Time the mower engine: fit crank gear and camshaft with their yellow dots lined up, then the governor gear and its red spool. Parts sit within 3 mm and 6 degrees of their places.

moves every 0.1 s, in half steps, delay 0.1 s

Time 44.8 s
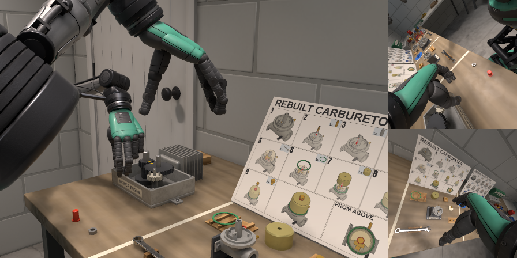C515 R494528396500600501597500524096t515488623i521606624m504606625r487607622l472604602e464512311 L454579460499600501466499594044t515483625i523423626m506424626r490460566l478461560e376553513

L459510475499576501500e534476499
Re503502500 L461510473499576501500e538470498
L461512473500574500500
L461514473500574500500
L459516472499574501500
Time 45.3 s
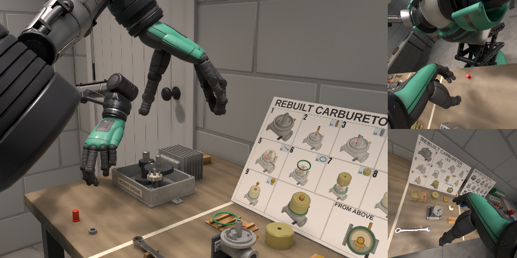C515 R494528396500600501597500524096t515488623i521606624m504606625r487607622l472604602e465512311 L444582452500600501534499594044t515483625i523423626m506424626r490460566l478461560e384547513

L456522472499572501500e542476493
L458532473500556500500
L465538478500538500500
L480534486499520501500
L492524494
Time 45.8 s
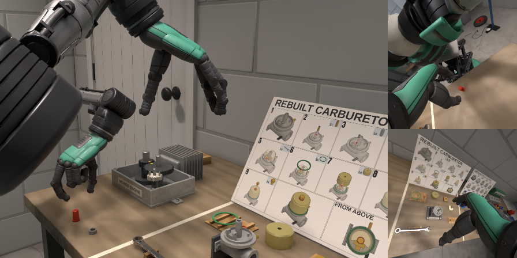C515 R494528396500600501597500524096t515488623i521606624m504606625r487607622l472604602e465512311 L433589445500600500580500560044t515483625i523423626m506424626r490460566l478461560e394543512

L499512499
hold
hold
hold
hold
L500506500t500494500i500505500m500506500
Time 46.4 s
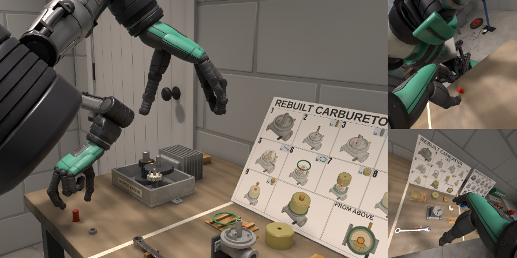C515 R494528396500600501597500524096t515488623i521606624m504606625r487607622l472604602e465512311 L432592445500600500581501558044t515483625i523423626m506424626r490460566l478461560e395544512

L503514500500500497500
L503524500t500494500i500505500m500506500
L501528499t500494500i500505500m500505500
L500524500t500497499i500501500m500501500
L500514500t500492498i500504499m500504499r500500499l500500499
